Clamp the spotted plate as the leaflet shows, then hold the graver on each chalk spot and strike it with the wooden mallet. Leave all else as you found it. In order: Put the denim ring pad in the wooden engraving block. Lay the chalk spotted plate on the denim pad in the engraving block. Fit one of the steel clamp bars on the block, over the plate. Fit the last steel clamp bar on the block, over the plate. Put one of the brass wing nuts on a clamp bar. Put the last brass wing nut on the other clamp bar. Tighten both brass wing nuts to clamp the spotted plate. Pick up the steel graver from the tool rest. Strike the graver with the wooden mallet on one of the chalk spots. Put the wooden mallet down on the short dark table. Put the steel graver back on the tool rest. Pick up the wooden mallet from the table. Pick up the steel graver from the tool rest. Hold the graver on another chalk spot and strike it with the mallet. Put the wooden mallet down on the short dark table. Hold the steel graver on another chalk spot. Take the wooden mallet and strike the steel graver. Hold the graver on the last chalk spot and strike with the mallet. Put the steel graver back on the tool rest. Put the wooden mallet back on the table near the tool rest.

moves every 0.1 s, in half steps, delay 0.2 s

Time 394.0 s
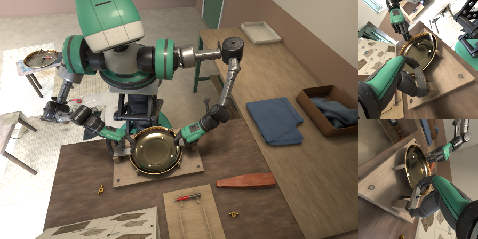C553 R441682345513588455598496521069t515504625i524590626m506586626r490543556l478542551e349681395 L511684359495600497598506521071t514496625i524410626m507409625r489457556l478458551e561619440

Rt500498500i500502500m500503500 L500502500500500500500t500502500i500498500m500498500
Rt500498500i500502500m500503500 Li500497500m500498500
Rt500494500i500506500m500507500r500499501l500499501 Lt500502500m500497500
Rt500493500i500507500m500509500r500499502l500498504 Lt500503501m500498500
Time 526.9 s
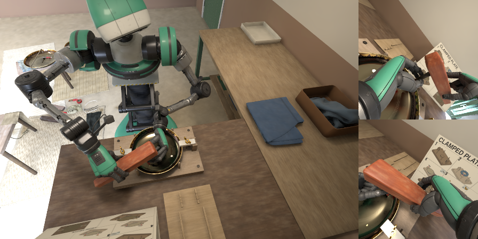C553 R450669320524596515551501414045t516516625i524577625m506575625r490543556l478542551e358629385 L471674333438508422421492561007t515466624i524444626m506442625r490457556l478459551e533691448

R496416498503500494500e517468501
R504472502
hold
R497498500
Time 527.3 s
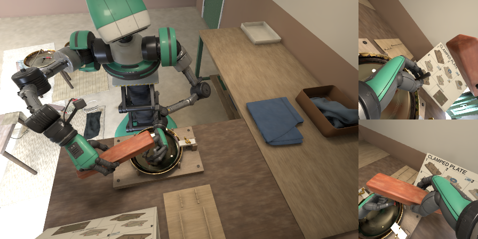C553 R447641317541587526550502413045t515516625i524577625m506575625r490543556l478542551e360624386 L471674334438508422421492561007t515466624i524444626m506442625r490457556l478459551e533691448

hold
R500478500 L500492500
R501442501 L501474501
R510424505500500497500 L511460509499490499500
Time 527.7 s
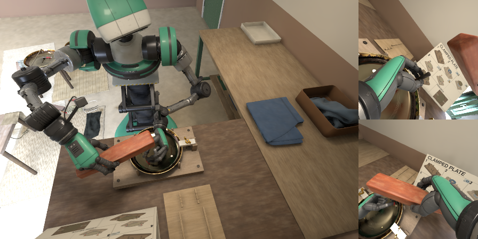C553 R447640317540588525550502413045t515516625i524577625m506575625r490543556l478542551e360623386 L471674333438508422421492561007t515466624i524444626m506442625r490457556l478459551e533690448

R529440514503500494500 L533462524496470496500
R545466519506500489500 L547474536495452494500e472526505
R553476519508500485500 L545478534496440496500e449534492
R552478518509502481500 L537480528496436498500e430536475
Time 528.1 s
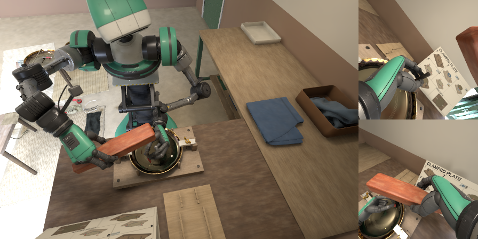C553 R449629318542587526550501413045t515516625i524577625m506575625r490543556l478542551e364618386 L474669335445509417416493554007t515466624i524444626m506442625r490457556l478459551e532691448

R552476520511502476500 L530480524497434500500e417530463
R550480522511502476500 L527488521499432501500e415522456
R552476520509502478500 L526490519498432504500e404518458
R552478520509502481500 L527506521497436506500e403518475
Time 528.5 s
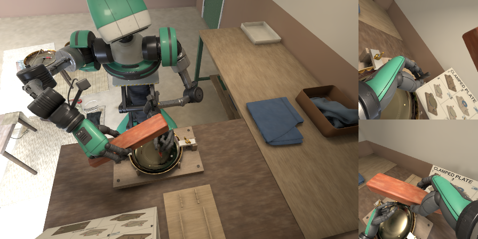C553 R461625322552580531549501413045t515516625i524577625m506575625r490543556l478542551e368619385 L484666341485508401401496515007t514466624i524444626m506442625r490457556l478459551e521697445

R552476520508502488500 L532528522500444506500
R545480519505500493500 L529536520500458506500
R525486509 L518520511
hold
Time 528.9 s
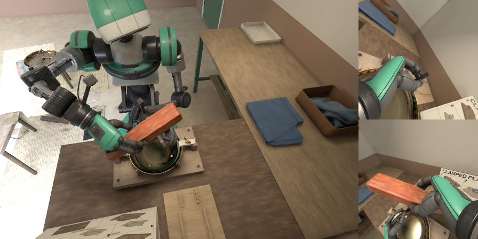C553 R472620326562570535549500413045t515516625i524577625m506575625r490543556l478542551e372620384 L492667345527508404404493472007t514466624i524444625m506442625r490457556l478459551e503700439

L499498501
hold
R500484503503502492500 L499504501500498500500
R504458502512502478500e497498500 L501516501
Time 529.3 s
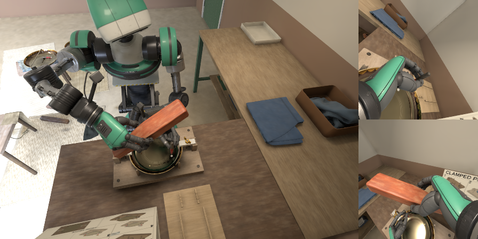C553 R475619327563570535549500413045t515516625i524577625m506575625r490543556l478542551e374620384 L495670346536508407407492463007t514466624i524444625m506442625r490457556l478459551e501701439

R506434503520504468500 L500524500
R507424502524504464500 L500522500501500501500
R506436503520502468500 L499514501
R503466503 L500506503
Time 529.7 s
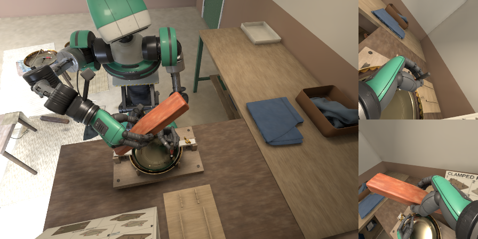C553 R476612327571559539548501412045t515516625i524577625m506575625r490543556l478542551e373619384 L495673346537508407408492462007t514466624i524444625m506442625r490457556l478459551e501701440

R501490501503500494500
hold
R500498500
R496558501489500518500
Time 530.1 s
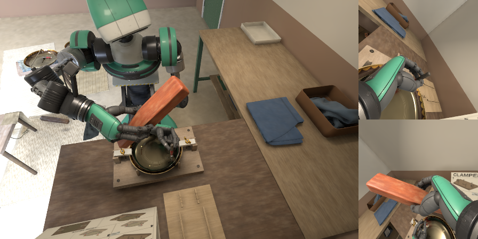C553 R477603328578545543547502412045t515516625i524577625m506575625r490543556l478542551e374620383 L495674346537508407408491462007t515466624i524444626m506442625r490457556l478459551e501702441

R487686507467498555500e463526499
R489800515447494590500e462532500
R502846528439490602500e499526496
R506726524459492568500e517510495
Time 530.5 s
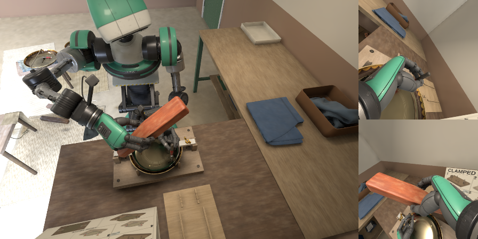C553 R475637329557576531548500412045t515516625i524577625m506575625r490543556l478542551e369624383 L494674346537509407408491462007t515466624i524444626m506442625r490457556l478459551e501701441

R497476500503500494500e493496501
R485310478527504453500e483478505
R487324482518502467500
R499416496503500494500
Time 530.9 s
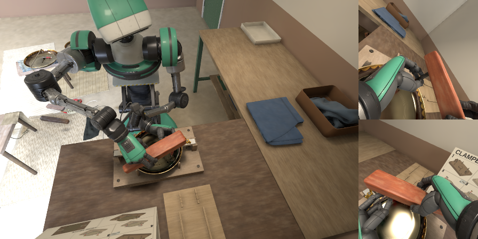C553 R475654330543587524549500413044t515516625i524577625m506575625r490543556l478542551e370626383 L495675346537509407408491462007t515466624i524444626m506442625r490457556l478459551e501702441

R506474500
R503492500499500501500
hold
hold
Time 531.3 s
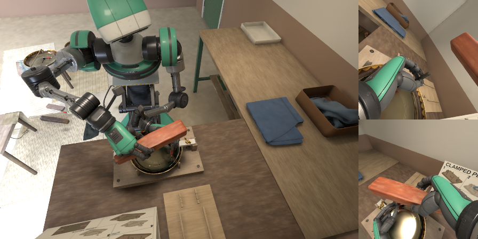C553 R474638329548583527549500413044t515516625i524577625m506575625r490543556l478542551e371621384 L495675346537509407408491462007t515466624i524444626m506442625r490457556l478459551e501702441

R500458500 L500482500
R500426500 L506458500
R500432503 L527422497e511482474
L554402494e524476467
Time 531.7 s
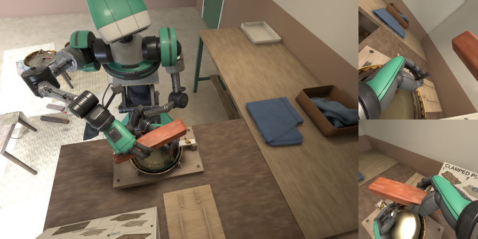C553 R474631328548583527549499413044t515516625i524577625m506575625r490543556l478542551e372618384 L495671346537509408408491462007t515466624i524444626m506442625r490457556l478459551e501701439

L581398488e538474468
L597414484e539478477
L610432483e526488493
L618446483e527492500
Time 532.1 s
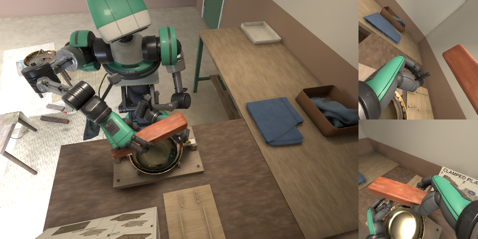C553 R474628329548583527549499413044t515516625i524577625m506575625r490543556l478542551e373617384 L507655344537509407408491463007t515466624i524444626m506442625r490457556l478459551e505698434

L624462484e539490504
L628472480e551484505
R500496500 L631482480e552482506
L631486480e551480508
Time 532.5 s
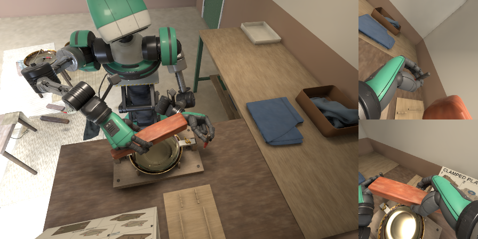C553 R474628329548583527549499413044t515516625i524577625m506575625r490543556l478542551e373617384 L531645340537509407408491463007t515466624i524444626m506442625r490457556l478459551e512695433

L630486481e549476503
L630480481e548472499
L630476481e546466493
L620472482e540462490
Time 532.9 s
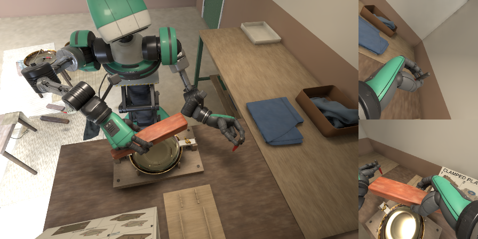C553 R474628329548583527549499413044t515516625i524577625m506575625r490543556l478542551e373617384 L557641335537509407408491463007t515466624i524444626m506442625r490457556l478459551e522691434

L577480489e526474493
L530492497
hold
L499498501
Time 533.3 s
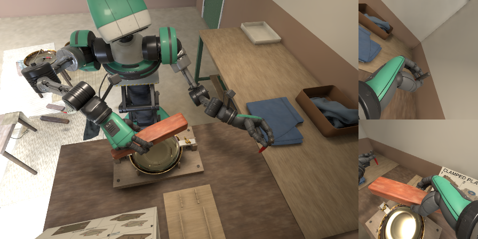C553 R474628329548583527549500413044t515516625i524577625m506575625r490543556l478542551e373617384 L577637332536509407408491463007t515466624i524444626m506442625r490457556l478459551e530684432

B500501499
B500506492
B502516480
B503529464
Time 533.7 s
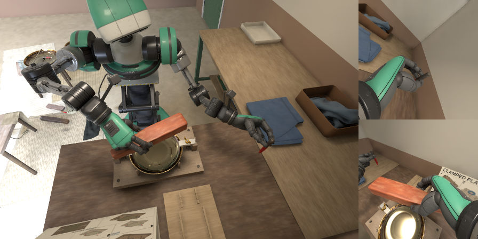C553 R474628329548583527549499413044t515516625i524577625m506575625r490543556l478542551e373617384 L577637332537509407408491463007t515466624i524444626m506442625r490457556l478459551e530684432

B505541451
B506551439
B508558430
B509562424
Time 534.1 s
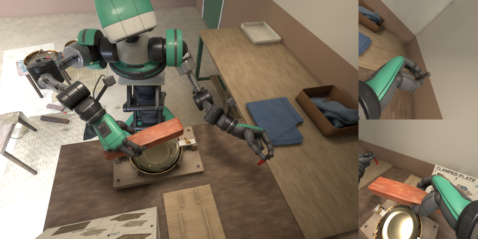C553 R468628325551583520537499407044t515516625i524577625m506575625r490543556l478542551e376617393 L571637314524509403404491475007t515466624i524444626m506442625r490457556l478459551e538684420

B510563421
B509563422
B508560426
B507554434
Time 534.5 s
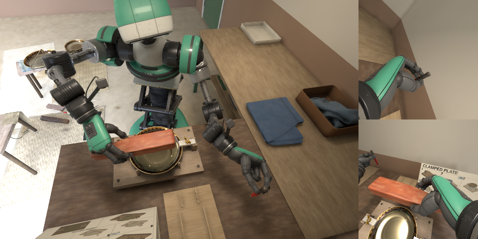C553 R460628320554583510519499402044t515516625i524577625m506575625r490543556l478542551e382617403 L559637290505509401401491494007t515466624i524444626m506442625r490457556l478459551e545684403

Lt503486496i498509496m500506497 B506546444
B505536456
B503524470
B501511485
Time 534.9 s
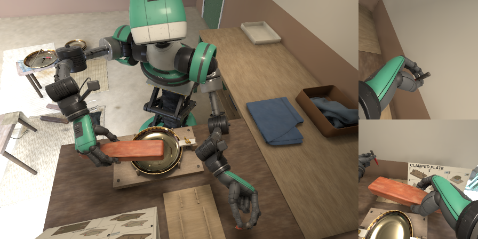C553 R452628316555584499499500400044t515516625i524577625m506575625r490543556l478542551e391617415 L543638268486509401401491513007t515466624i524444625m506442625r490457556l478459551e551684379

hold
hold
hold
hold
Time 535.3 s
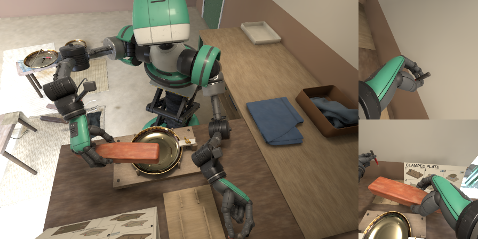C553 R449628316555583498497500400044t515516625i524577625m506575625r490543556l478542551e392617416 L539637265483509402402491516008t515466624i524444625m506443625r490457556l478459551e551684376

hold
hold
hold
L493474531510508490500
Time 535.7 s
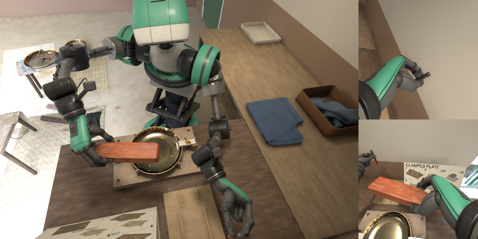C553 R450628316555583498497500400044t515516625i524577625m506575625r490543556l478542551e392617416 L539637265483509402402491516008t515466624i524444625m506443625r490457556l478459551e551684376

L489454556524518478500
L489452559533528464500
L490470545537534458500e554466491
L492484532540538455500
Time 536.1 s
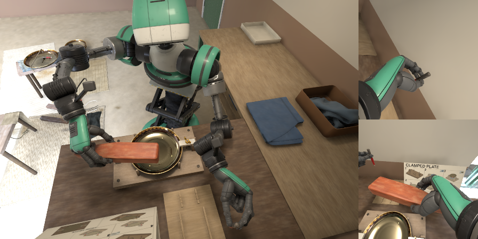C553 R449628316555583498497500400044t515516625i524577625m506575625r490543556l478542551e392617416 L538632272477521405403499523008t515466624i524444625m506443625r490457556l478459551e553683376

L493490528539540453500
L492494527537540452500
L491496525534540452500
L491500522533542450500
